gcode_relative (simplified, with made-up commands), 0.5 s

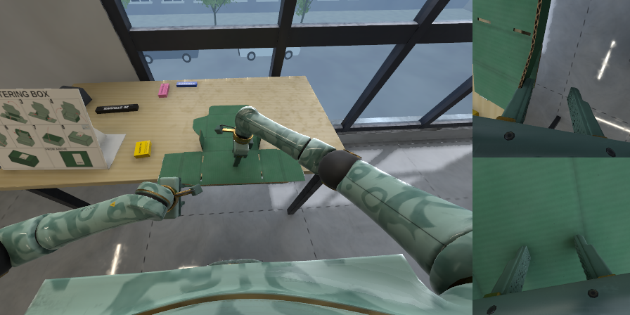R 532 -24 796, 0 19 -98, 100 -1 0, 59. L 367 171 824, 44 -1 -90, -90 2 -45, 46. Base. Camera 135 -4 1366, 57 -3 -82, -6 -100 0

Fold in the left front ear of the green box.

T1 G91 G1 X0.0 Y0.0 Z0.0 A0.0 B0.0 C0.0 S60.0
T2 G91 G1 X32.0 Y-42.3 Z16.4 A-0.1 B-0.1 C-0.1 S65.0
